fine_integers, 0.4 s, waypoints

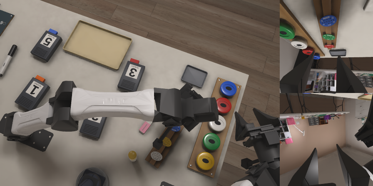R 334 -336 210, 83 53 -16, -54 84 -8, 48. L 307 -185 95, 52 -22 -82, 44 90 4, 56. Camera 58 -139 881, 31 13 -94, 38 -92 0
33423,-33603,20975,-5516,16520,3550,4800,30710,-18521,9479,5834,24757,-1332,5600

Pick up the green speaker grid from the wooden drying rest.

33835,-33717,21211,-5700,15722,3650,4839,30997,-19454,8038,5869,24702,-1308,5600
